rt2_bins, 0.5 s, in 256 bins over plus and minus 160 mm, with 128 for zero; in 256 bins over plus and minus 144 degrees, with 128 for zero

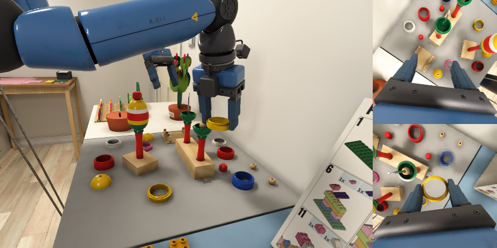R 564 -138 191, 21 15 -97, 60 -80 1, 57. L 515 186 221, 21 -42 -88, -89 -45 0, 75. Base. Camera 347 -536 339, 31 89 -34, 95 -31 4

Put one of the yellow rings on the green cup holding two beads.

0 126 183 166 128 128 128 128 128 128 128 128 128 128 51 128 128 128
